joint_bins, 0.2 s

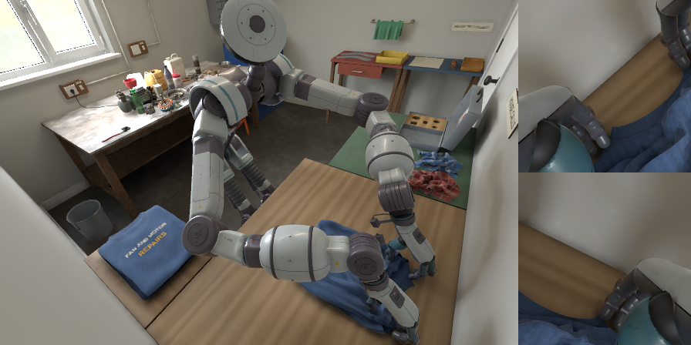R joints 77 49 -41 88 43 -73 36, 855 -399 24, -6 1 -100, 98 -18 -6, 57, tips 21 19 153, 30 97 155, 6 97 154. L joints 112 6 -95 71 56 -64 62, 853 -206 23, -8 1 -100, -97 22 8, 58, tips 21 -18 153, 30 -97 155, 5 -97 155. Torso joints 396. Base. Camera 779 -790 797, -50 59 -63, 80 60 -8

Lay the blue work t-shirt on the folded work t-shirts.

128 128 128 128 128 128 128 125 128 128 128 128 128 128 128 128 128 128 128 128 128 128 128 128 125 128 128 128 128 128 128 128 128 128 128 128 128 128
